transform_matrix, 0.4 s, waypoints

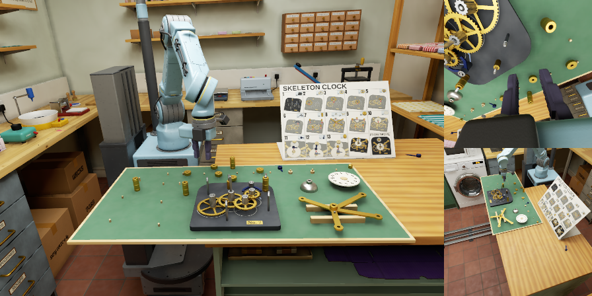R 271 -488 140, 1 0 -100, -92 39 0, 28. Base. Camera 366 -1273 482, -6 92 -38, 100 4 -5
matrix: -0.393 -0.920 0.005 0.271 -0.920 0.393 0.001 -0.488 -0.003 -0.004 -1.000 0.140; gripper: 0.028
base: 0.000 0.000 0.000

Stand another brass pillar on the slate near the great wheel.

matrix: -0.400 -0.916 -0.003 0.126 -0.916 0.400 0.004 -0.471 -0.003 0.005 -1.000 0.108
